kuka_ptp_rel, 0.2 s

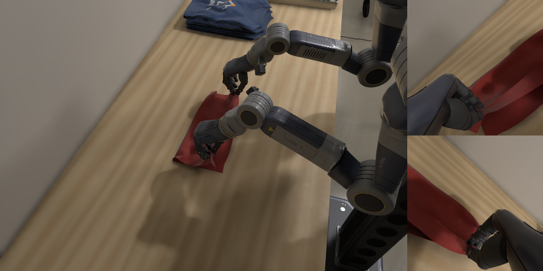R joints 17 0 -30 103 -8 -67 12, 453 -132 60, -1 -1 -100, 100 3 -1, 0, tips 15 35 124, 21 49 125, 4 50 124, -13 47 122, -28 49 109. L joints 10 0 -23 103 -7 -66 11, 455 126 60, 0 0 -100, -100 5 0, 0, tips 15 -37 125, 22 -51 126, 3 -51 126, -13 -47 122, -27 -49 110. Torso joints 681. Base. Camera 280 662 778, 22 -61 -76, -95 -31 -3

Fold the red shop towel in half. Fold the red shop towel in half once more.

R: PTP_REL {A1 0.16, A2 -2.40, A3 0.35, A4 0.70, A5 -0.80, A6 1.50, A7 -0.62}
L: PTP_REL {A1 0.02, A2 -1.36, A3 0.09, A4 -0.06, A5 -0.47, A6 1.09, A7 0.21}
